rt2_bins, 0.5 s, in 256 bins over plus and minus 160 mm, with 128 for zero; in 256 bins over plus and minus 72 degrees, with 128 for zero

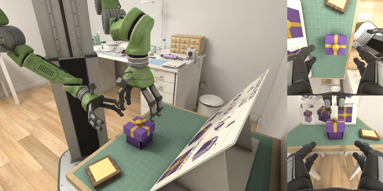R 370 110 845, 80 49 -34, 52 -85 0, 100, tips 18 -58 147, 18 58 146, -18 58 147, -18 -58 147. L 494 185 936, -1 1 -100, -85 -53 0, 108, tips 18 63 147, 18 -61 147, -18 -62 147, -18 62 147. Base. Camera 939 19 1225, -83 34 -45, 38 93 -1

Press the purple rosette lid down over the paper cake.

0 128 128 128 128 128 128 53 128 128 128 128 128 128 128 128 128 128 128 128 128 128 145 128 128 128 37 128 127 128 128 128 128 128 128 128 128 128 128 128 128 128
